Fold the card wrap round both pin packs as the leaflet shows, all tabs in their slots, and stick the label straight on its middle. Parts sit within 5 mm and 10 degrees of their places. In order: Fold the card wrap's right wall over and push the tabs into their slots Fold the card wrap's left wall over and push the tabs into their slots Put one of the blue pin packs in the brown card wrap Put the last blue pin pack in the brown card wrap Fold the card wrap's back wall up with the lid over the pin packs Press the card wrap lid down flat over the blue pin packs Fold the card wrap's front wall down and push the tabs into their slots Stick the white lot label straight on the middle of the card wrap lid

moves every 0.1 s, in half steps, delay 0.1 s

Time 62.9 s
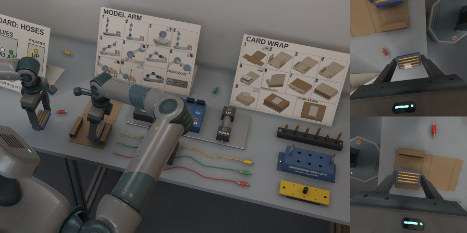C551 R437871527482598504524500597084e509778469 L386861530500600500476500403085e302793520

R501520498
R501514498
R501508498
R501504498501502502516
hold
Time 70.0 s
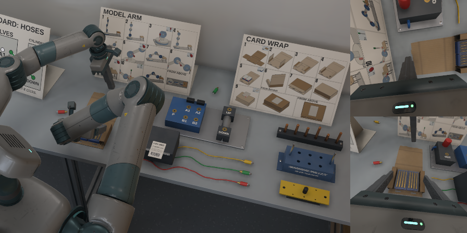C551 R432863528517571569597500477108e486762473 L447870583520598494477499403000e368802533

hold
R501498498
hold
L499500496
R501504498 L498506494
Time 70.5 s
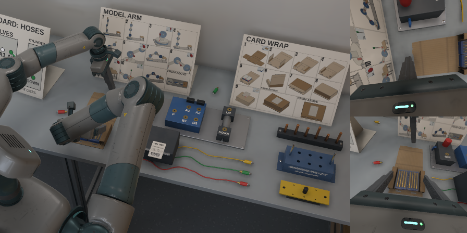C551 R431863528517571569597500477108e486762473 L447871584520598495477500403000e367803533

R501512498 L498516492
R501516498 L500520492
R501520498 L500522492
R501524498 L500522492
R501530498e494524508 L500520492
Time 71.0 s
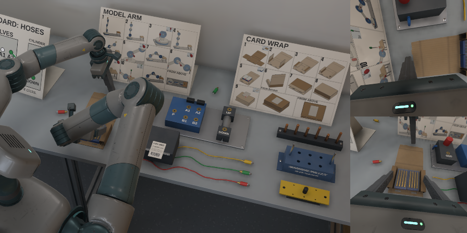C551 R432866528517571569597500477108e486765474 L447874583520598495477500403000e367805533

R501524498e498522507 L498514486
Re499514504 L497506480
L495504481
hold
hold
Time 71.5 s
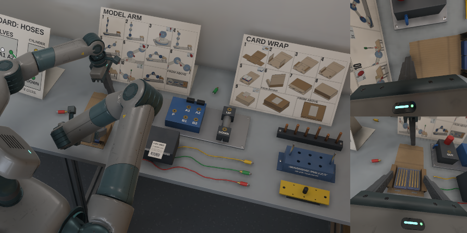C551 R432867528517569570597500476107e485766475 L447876581521598497477502403000e364806533

hold
hold
hold
R501526496 L499488490
R501532496 L500474492
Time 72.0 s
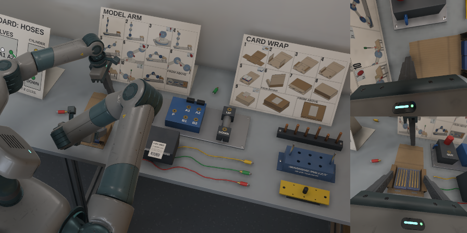C551 R432867528517569570597500476107e485766475 L447876581521598497477502403000e364806533

R501534496 L502474501
L505486509
L505510511
L502526508
L498526494
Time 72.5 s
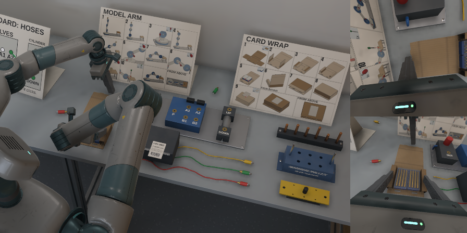C551 R432867528517568571597500476107e485767475 L447875582520598495477500403000e367805532

L496514485
L496496485
L498484486
L498468486494500502500
L498452484488500503500
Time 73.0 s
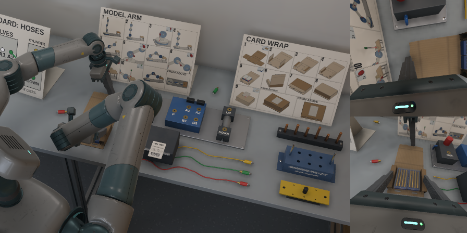C551 R432867528517568571597500476107e485767475 L447875581520598496477501403000e365805533

L496440476481500505500
L493430469475500507500
L490422457467500509500
L487420445464502512500
L483426432461502515500
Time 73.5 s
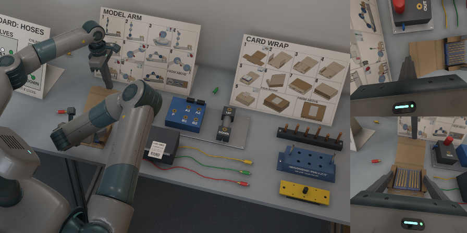C551 R432867528517568571597500476107e485767475 L445860576517597482477486404000e370798533

L480436418461502517500
L475456407462504519500
L474472404466504520500
L476506411478506518500
L477544423497506518500
